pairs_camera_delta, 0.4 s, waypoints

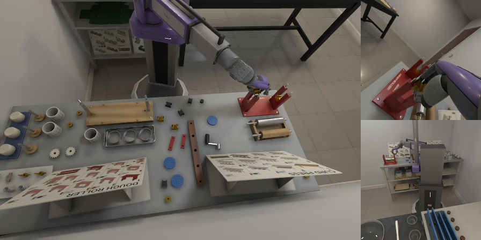R 382 -150 857, 19 46 87, 97 -23 -9, 19, tips 16 32 121, 21 66 123, 4 65 123, -13 83 120, -28 84 106. Base. Camera 1705, 7 -43 -90

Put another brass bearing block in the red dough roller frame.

position x=+4 y=+3 z=+1 rotation rx=+3.6 ry=-3.0 rz=+0.7 grip=-16 thumb thumb_x=+0 thumb_y=+11 thumb_z=-4 index index_x=-1 index_y=-7 index_z=-2 middle middle_x=+0 middle_y=-5 middle_z=-1 ring ring_x=+0 ring_y=+0 ring_z=+0 little little_x=+0 little_y=+0 little_z=+0 | base forward=+0 left=+0 turn_left=+0.0
